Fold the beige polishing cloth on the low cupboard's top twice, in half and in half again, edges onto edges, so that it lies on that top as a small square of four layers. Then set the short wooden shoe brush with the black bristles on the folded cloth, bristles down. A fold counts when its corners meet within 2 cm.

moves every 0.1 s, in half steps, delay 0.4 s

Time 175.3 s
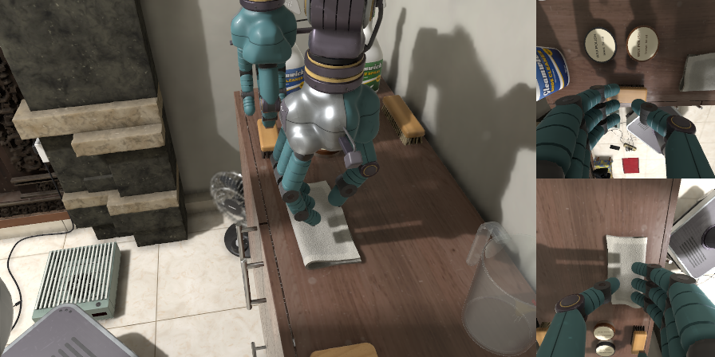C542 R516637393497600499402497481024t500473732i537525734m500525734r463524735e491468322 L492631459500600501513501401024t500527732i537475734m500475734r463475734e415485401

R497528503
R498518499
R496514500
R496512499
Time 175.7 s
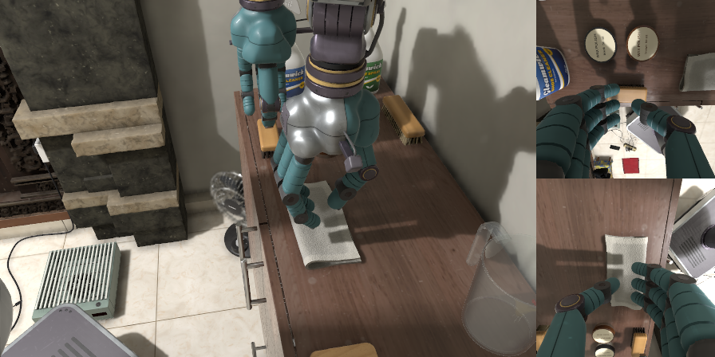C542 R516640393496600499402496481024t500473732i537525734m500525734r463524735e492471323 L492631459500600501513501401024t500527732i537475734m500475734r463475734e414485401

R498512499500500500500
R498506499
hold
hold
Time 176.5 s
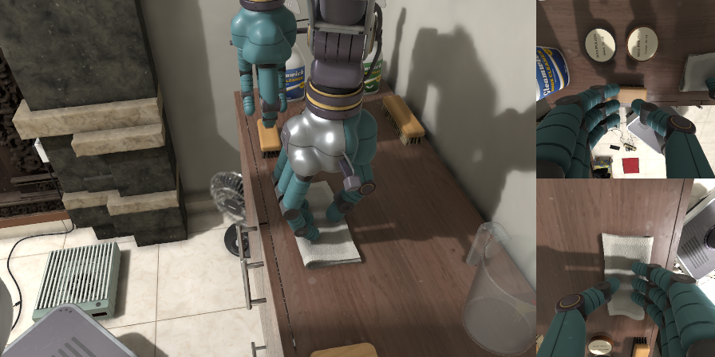C542 R516648394496600500402496480024t500473732i537525734m500525734r463524735e494476324 L492631459500600501513501401024t500527732i537475734m500475734r463475734e415485401

R484498491500536500500m500500501
R484500491500536500500
R485498494499534502500t500499501
R487498495499534502500
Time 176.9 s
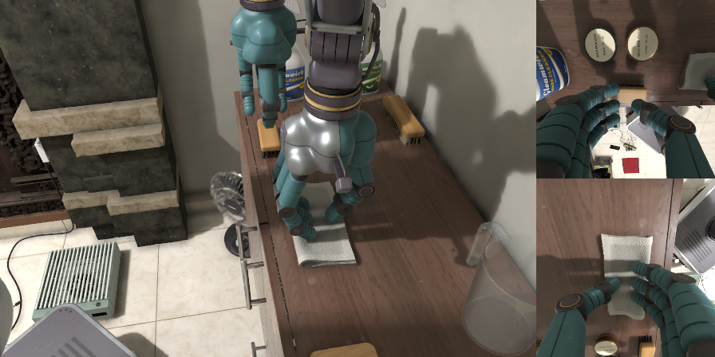C542 R515648393496600500401496489024t500473732i537524734m500525734r463524735e493474325 L492631459500600501513501401024t500527732i537475734m500475734r463475734e415485401

R487498495499536502500i500501501
R487500495500536500500
R489500496500534500500
R491498496499534502500
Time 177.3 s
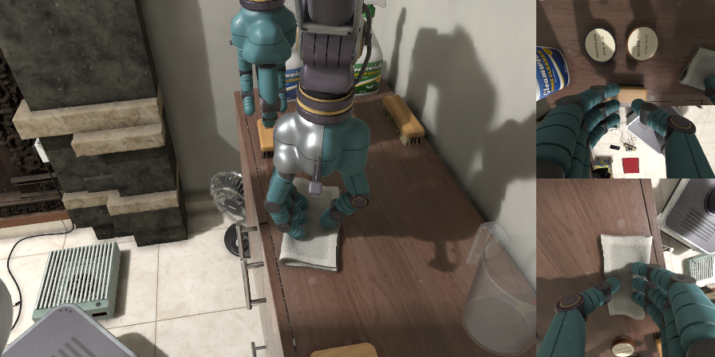C542 R512648392497600501402496518023t500473732i537524734m500524735r463524735e492471327 L492631459500600501513501401024t500527732i537475734m500475734r463475734e415485401

R491498494499536502500m500501500
R491500494499536502500
R491500496500534500500
R491500496500534500500i500501500
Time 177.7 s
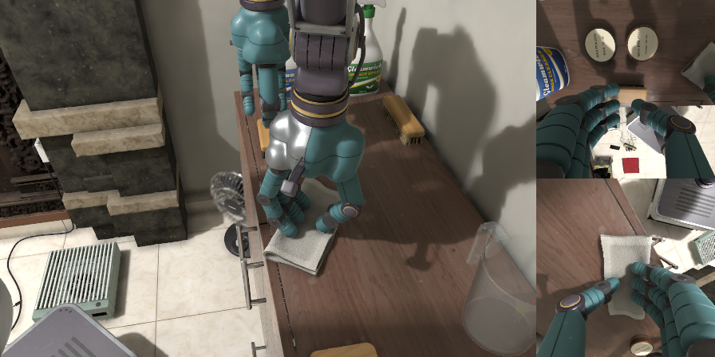C542 R511648392497600502410497544024t500473732i537524735m500524735r463524735e490468330 L492631459500600501513501401024t500527732i537475734m500475734r463475734e415485401

R491498496500536500500
R491498496499536502500
R493500497499534502500t500499500
R493500497499534502500
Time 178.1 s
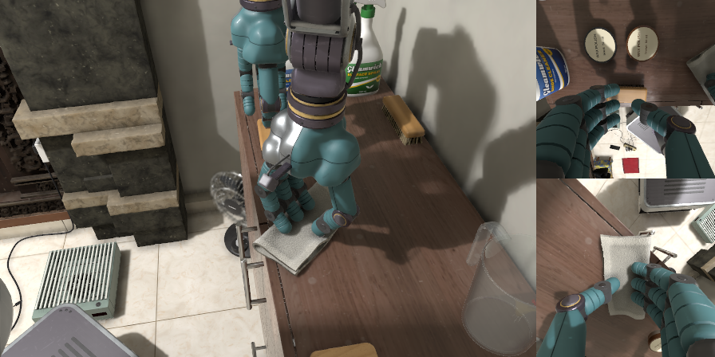C542 R510648391497600503423496563024t500473732i537524735m500525735r463524735e488466333 L492631459500600501513501401024t500527732i537475734m500475734r463475734e415485401

R491500496500536500500
R490500498500536500500t500499500
R490498498500534500500
R493498497500534500500
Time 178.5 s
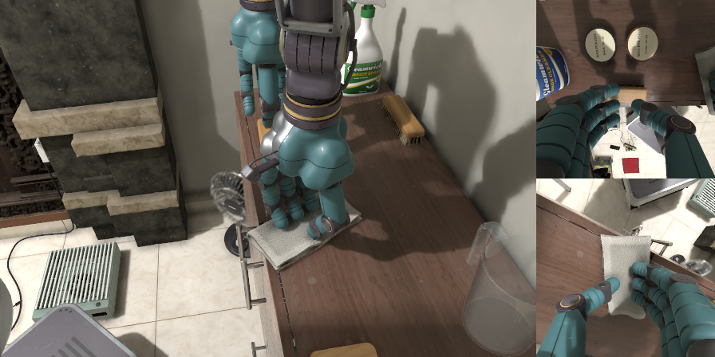C542 R509648390498600503445496583024t500473732i537525735m500525735r463524735e486463336 L492631459500600501513501401024t500527732i537475734m500475734r463475734e415485401

R493500497500532500500
R493500497500528500500
R493498497499520502500
Rt500498501
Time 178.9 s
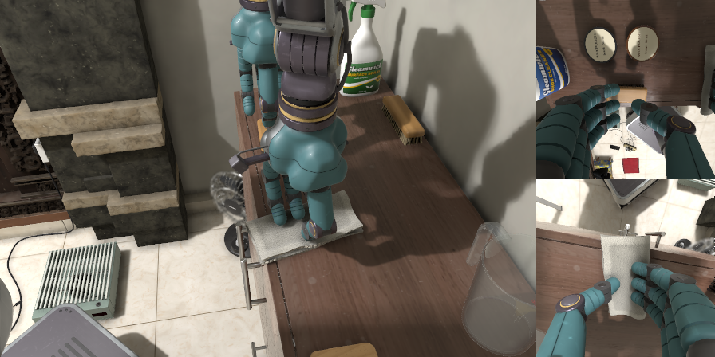C542 R508648390499600504469496595024t500473732i537525735m500525735r463524735e484461341 L492631459500600501513501401024t500527732i537475734m500475734r463475734e415485401

R496498499500502500500
hold
Rm500500499
R497500501
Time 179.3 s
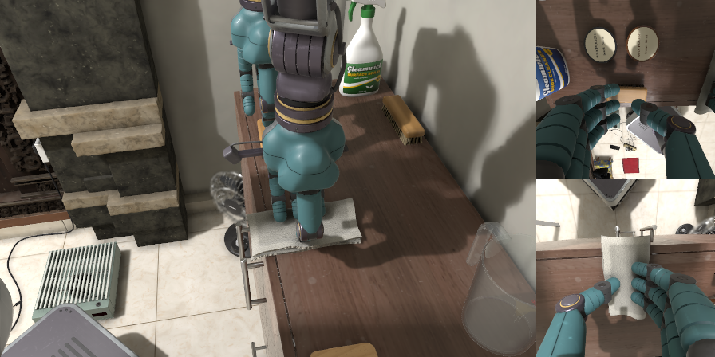C542 R507648390500600504489496599023t500473731i537525735m500525735r463524735e482459344 L492631459500600501513501401024t500527732i537475734m500475734r463475734e415485401

R496500500t500498501
R494498500500496500500m500500501
hold
R492500499500496500500
R492500499500496500500
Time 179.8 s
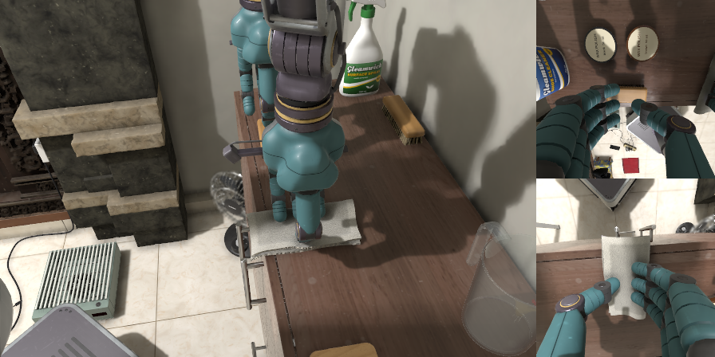C542 R507648390500600504490496599024t500473732i537525735m500525734r463524735e482459344 L492631459500600501513501401024t500527732i537475734m500475734r463475734e415485401

hold
hold
R494482500500492500500t500492501i500507500m500506500r500506500 Lt500506500i500494500m500494500r500494500
R487466499497484497500t500485501i500514500m500514500r500512500 Lt500511500i500488500m500489500r500488500
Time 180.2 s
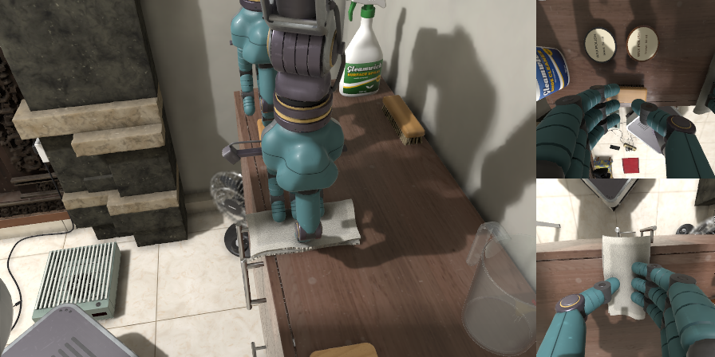C542 R506648390500600503488497599024t500473732i537525735m500525735r463524735e482459344 L492631459500600501513501401024t500527732i537475734m500475734r463475734e415485401

R479458498496478494500t500479500i500517500m500518500r500516500 Lt500516500i500484500m500484500r500484500
R468462498494472493500t500485499i500514500m500515500r500515500 Lt500518500i500483500m500483500r500483500
R470472499495468491500t500492499m500508500 Lt500519500i500482500m500482500r500482500
R471484497494468489500t500498500i500503500 Lt500519500i500482500m500482500r500482500
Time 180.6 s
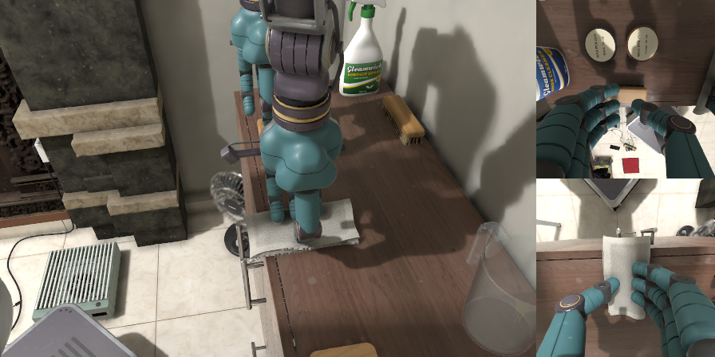C542 R506647389500600503485497599026t500471732i537526735m500526735r463525735e482458344 L492632459500600501513501401026t500528732i537474734m500474734r463474734e415485401

R471492497494470487500 Lt500519500i500482500m500482500r500482500
R469492496494470487500 Lt500519500i500482500m500482500r500482500
R469492496496472490500e457488563 Lt500519500i500482500m500482500r500482500
R469492496496474490500e460492557 Lt500517500i500484500m500484500r500484500
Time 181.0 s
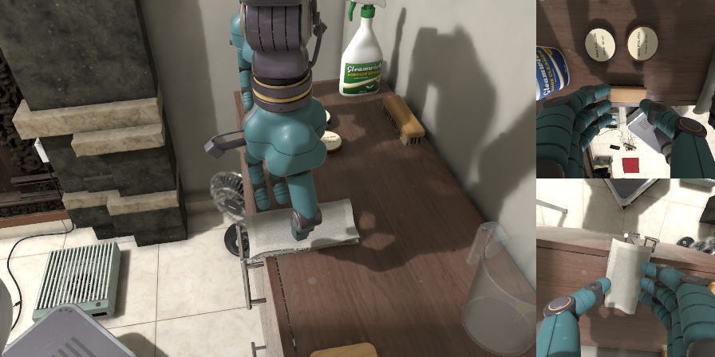C542 R501640389505600501465501594063t500452732i537544735m500544735r463543735e475450347 L492631458500600501513500401066t500548732i537454735m500454734r463454734e415485401

R472496495493476491500 Lr500490500
R474496496495480491500e467500549
R475498492496484494500
R474498490496482494500
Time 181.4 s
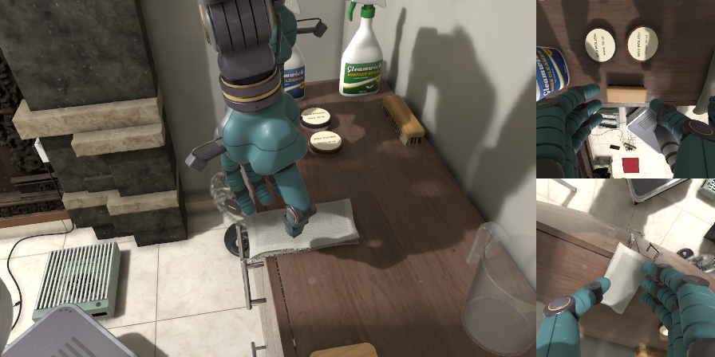C542 R497638388512599501447506585064t500452732i537545735m500544735r463545735e464444361 L492631459500600500513500401105t500568732i537434735m500434735r463434735e415485401

R473498493497476492500
R468498494496472490500
R469496496496470488500
R469498496498468488500
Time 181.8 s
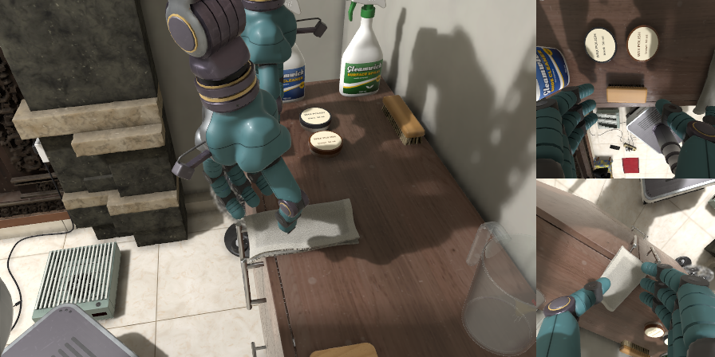C542 R492637388519598501433512574064t500452732i537545735m500545735r463545735e459443367 L492631459500600500513500401131t500581732i537421735m500422735r463422735e415485401

R470502494496470488500e514518508
R472504495494472487500
R471506497493474484500
R472508495490474483500
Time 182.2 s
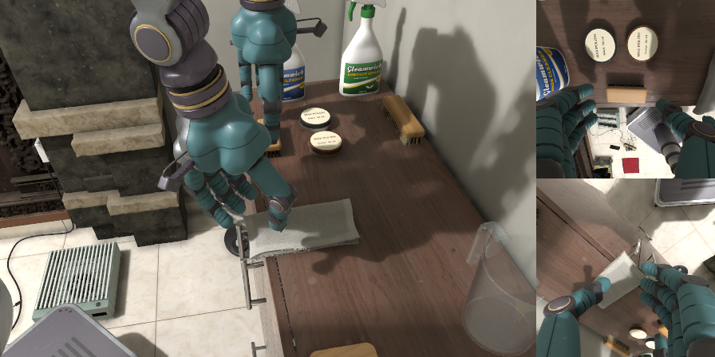C542 R486637387526596502421520558064t500452732i537545735m500545735r463545735e463444362 L492631459500600501513501401131t500581732i537421735m500422735r463422735e415485401

R474512494490474481500
R476512497490476481500
R478514495490476481500
R480514496489476480500
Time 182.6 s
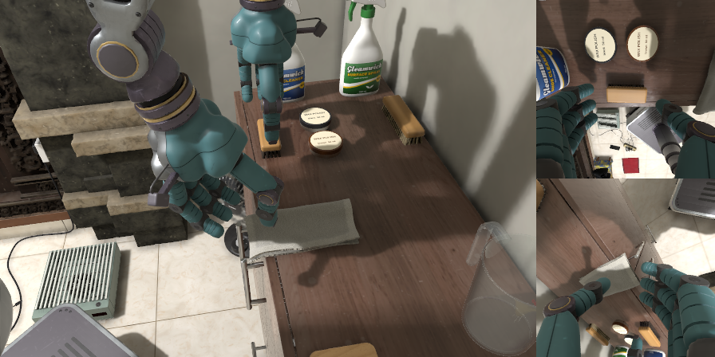C542 R481638386536593505413531539064t500452732i537545735m500545735r463545735e465448365 L492631459500600501513501401131t500581732i537421735m500422735r463422735e415485401

R481516494489476480500
R483518495489474480500
R486532497489476480500e493588571
R490544498490478483500e509604553
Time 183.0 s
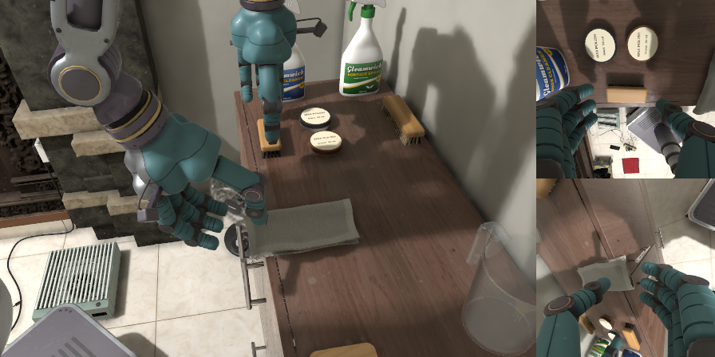C542 R477641386547588506413545519064t500452732i537545735m500545735r463545735e464457378 L492631458500600501513501401131t500581732i537421735m500422735r463422735e415485401

R496544499491484485500e526596528
R500532500493490491500e532572502
R500516500e519536495
R498502499500498500500e509512493
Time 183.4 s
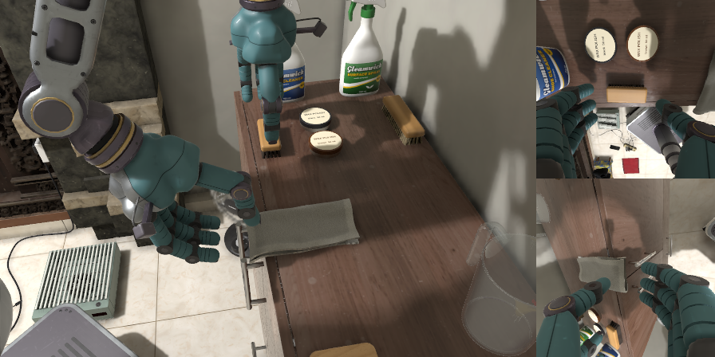C542 R474646385558581509419558498064t500452732i537545735m500545735r463545735e462472393 L492631459500600501513501401131t500581732i537421735m500422735r463422735e415485401

R496496499
hold
hold
hold
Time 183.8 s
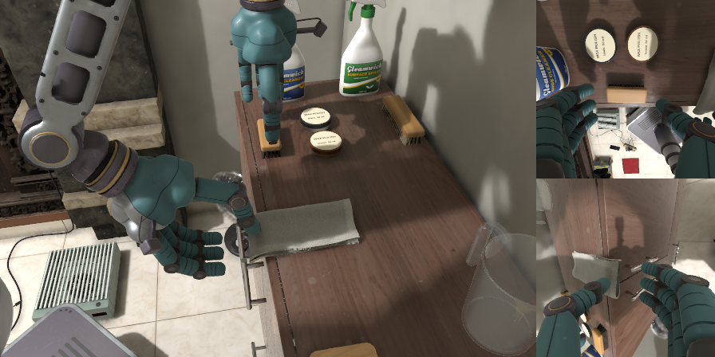C542 R474654385563577510424564488064t500452732i537545735m500545735r463545735e466488397 L492631459500600501513501401131t500581732i537421735m500422735r463422735e415485401

R514496502t500506500i500495500m500494500r500495500
R531496504501500498500
R537498504t500506500i500495500r500495500
R535498505t500506500i500495500m500495500r500495500
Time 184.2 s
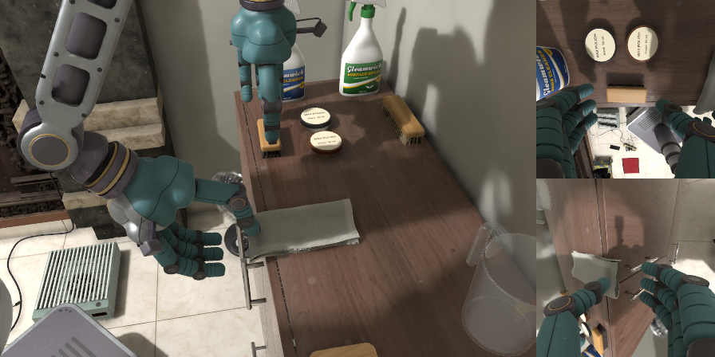C542 R474654385563577510424564488064t500452732i537545735m500545735r463545735e466488397 L492631459500600501513501401131t500581732i537421735m500422735r463422735e415485401

R526494504t500506500i500495500m500495500r500495500
R514490502t500506500i500495500m500495500r500495500
R506488500t500506500i500495500m500495500r500495500
R502490501t500506500i500495500m500495500r500495500
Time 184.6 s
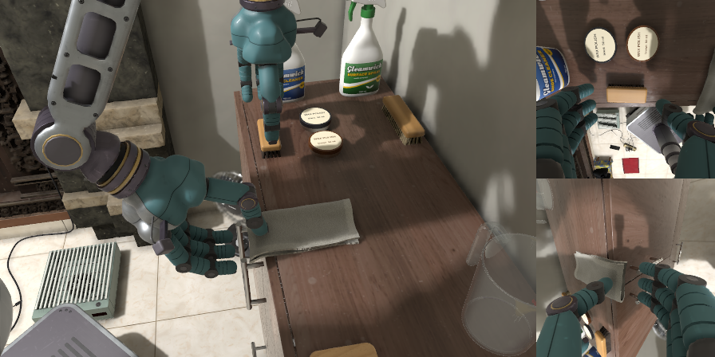C542 R479654386563577510424564488053t500458732i537540735m500539735r463540735e468486394 L492631459500600501513501401131t500581732i537421735m500422735r463422735e415485401

R502490501t500506500i500495500m500495500r500495500
R504490501t500506500i500495500m500495500r500495500
Rt500506500i500495500m500495500r500495500
R498494499t500506500i500495500m500495500r500495500
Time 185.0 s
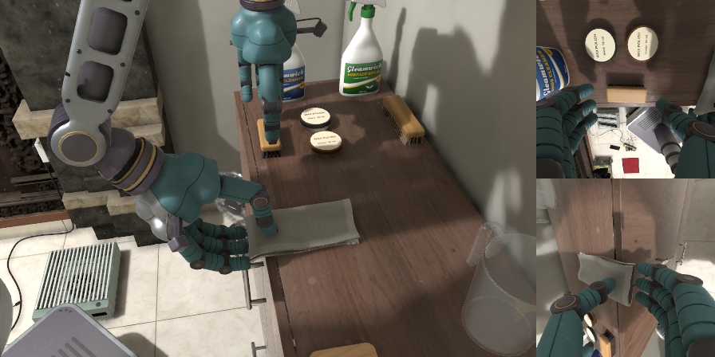C542 R484653387563577510424564488041t500465732i537534735m500533735r463534734e469483391 L492631459500600501513501401131t500581732i537421735m500422735r463422735e415485401

Rt500506500i500495500m500495500r500495500
R498496499t500506500i500495500m500495500r500495500
Rt500506500i500495500m500495500r500495500
Rt500506500i500495500m500495500r500495500
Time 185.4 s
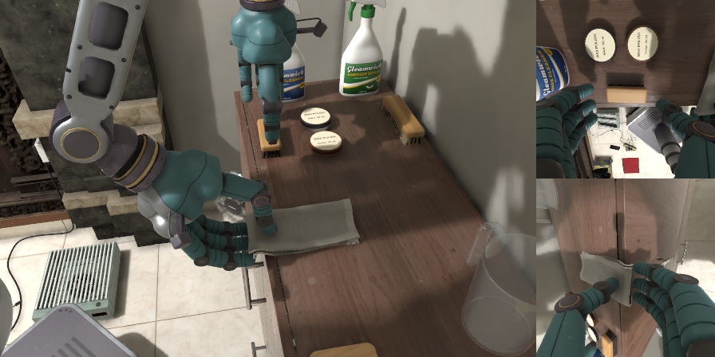C542 R485652387563577510424564488029t500471732i537529735m500528735r463529734e469481391 L492631459500600501513501401131t500581732i537421735m500422735r463422735e415485401

Rt500506500i500495500m500494500r500495500
Rt500506500i500495500m500494500r500495500
Rt500507499i500495500m500494500r500495500
Rt500502499i500495500m500494499r500495500
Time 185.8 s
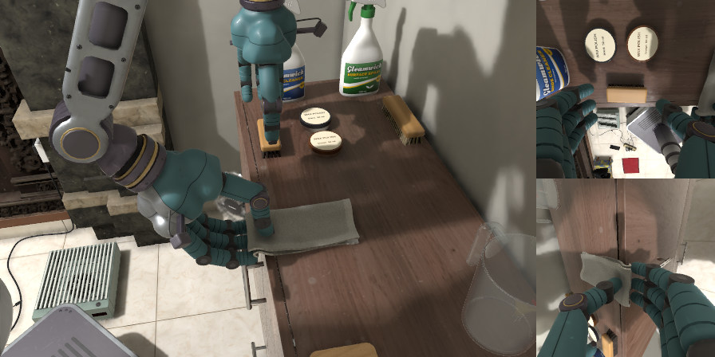C542 R485652387563577510424564488015t500478732i537522735m500521735r463522735e469481391 L492631459500600501513501401131t500581732i537421735m500422735r463422735e415485401

Ri500494500m500493499r500495500
Ri500494500m500497499r500495500
R500488500499500502500i500494500r500495500
R506470500497500507500i500494500r500495500
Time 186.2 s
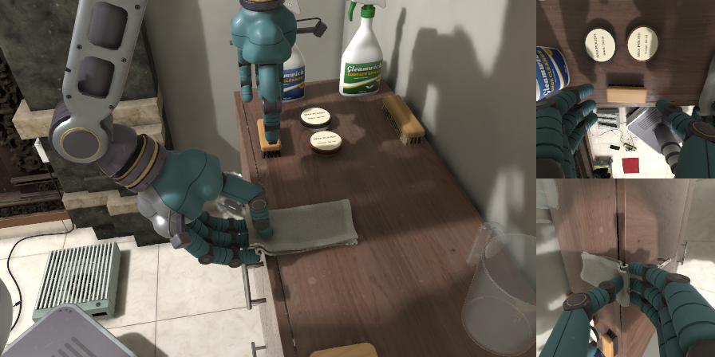C542 R485652387563577510424564488007t500482733i537516735m500517736r463516735e469481391 L492631459500600501513501401131t500581732i537421735m500422735r463422735e415485401

R513454501497500514500r500494500
R523446503496502520500t500506498i500498498m500495498r500499499
R531448504496502526500t500509497i500498498m500494498r500499498
R540452508494500530500t500509497m500493498r500499499
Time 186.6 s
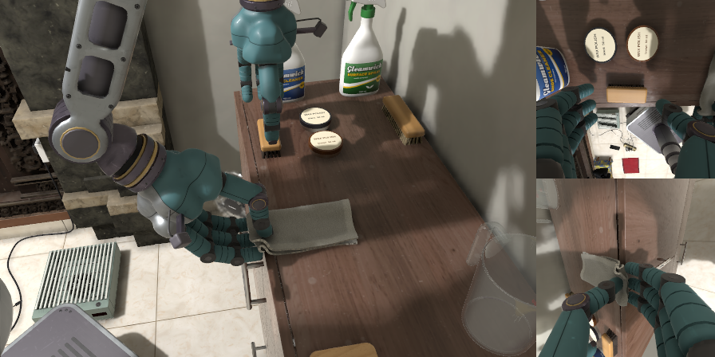C542 R485651387563577510424564488006t500480733i537509735m500515736r463510735e469480390 L492631459500600501513501401131t500581732i537421735m500422735r463422735e415485401

R546458508496500531500t500509496i500498499
R549466507495500533500t500509496m500492497
R545476505494500530500r500499499
R539482511497500524500
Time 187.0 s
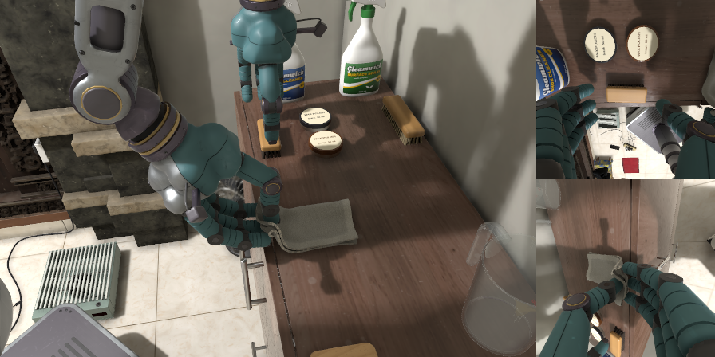C542 R490642387552585507416553487005t500482733i537506734m500515736r463507734e467459376 L492631458500600500513500401131t500581732i537421735m500422735r463422735e415485401

R532490511498500521500t500508497
R533490509497500518500
R533490509495500517500
R527490507495502513500
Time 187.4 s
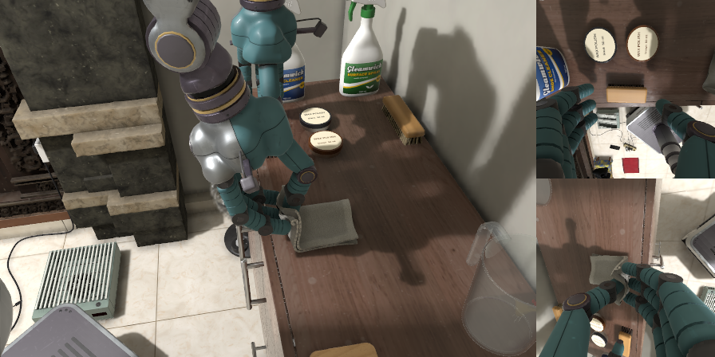C542 R499637388530595504406530485004t500484732i537504733m500516736r463505734e460443367 L492631458500600501513501401131t500581732i537421735m500422735r463422735e415485401

hold
R501498496498500499500
L496496499
hold
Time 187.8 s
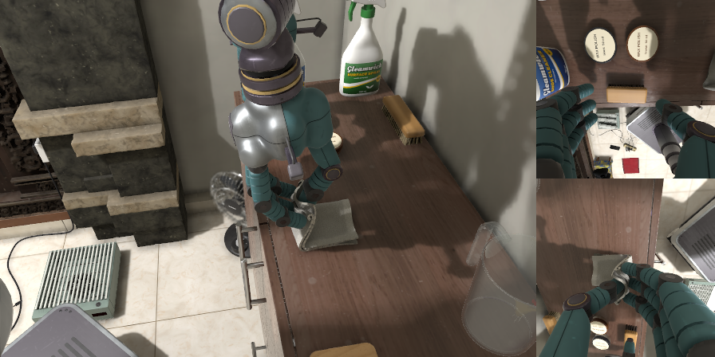C542 R506635390513599503402513484004t500484732i537504733m500517736r463505733e449446384 L492631459500600501513501401131t500581732i537421735m500422735r463422735e415485401

R496496500499500497500
hold
R511500500499500504500
R529504503498500510500
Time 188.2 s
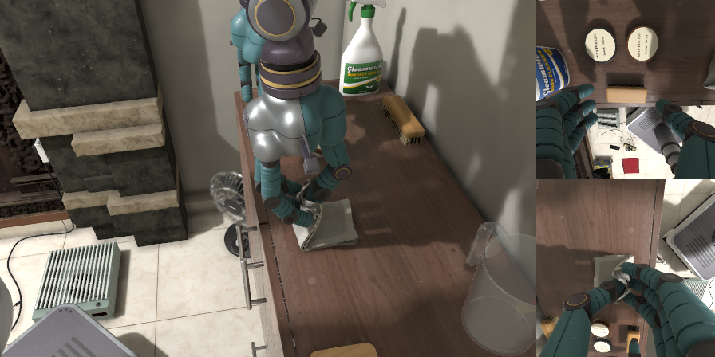C542 R508635390510600502402510484004t500484732i537504733m500517736r463505733e447448389 L492631459500600501513501401131t500581732i537421735m500422735r463422735e415485401

R541510506497500512500
R545512505497500512500e533556520
R542516504498500510500e544550503
R538518502500500506500
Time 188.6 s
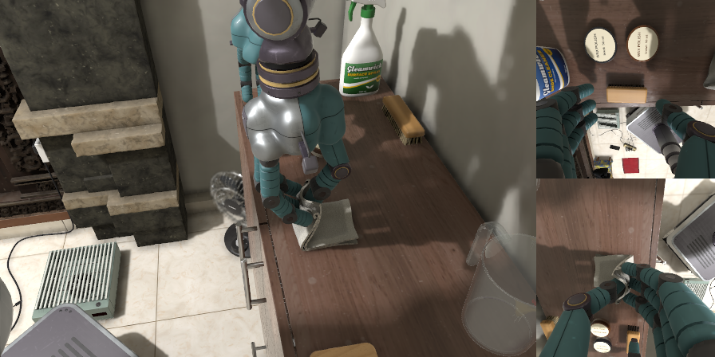C542 R509635391510600501402510484004t500485732i537504733m500517736r463505733e446449390 L492631459500600501513501401131t500581732i537421735m500422735r463422735e415485401

R531520504500502504500
R526518506501502503500
R516510504502500501500
R504502500
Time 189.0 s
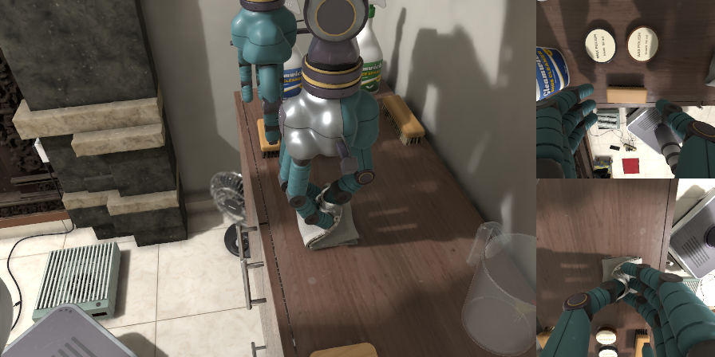C542 R518638392499600499401499484004t500485732i537504733m500517736r463505733e452460394 L492632459500600501513501401131t500581732i537421735m500422735r463422735e415485401

hold
hold
hold
hold
